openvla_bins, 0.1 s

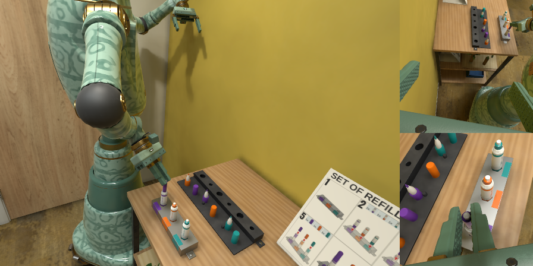R -117 156 749, 55 84 4, -45 33 -83, 12. L -57 -526 1136, 25 92 -29, -91 12 -40, 110. Base. Camera 636, 12 -88 -46

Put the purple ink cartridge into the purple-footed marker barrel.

128 134 131 128 128 128 22 128 128 128 128 128 128 255 128 128 128
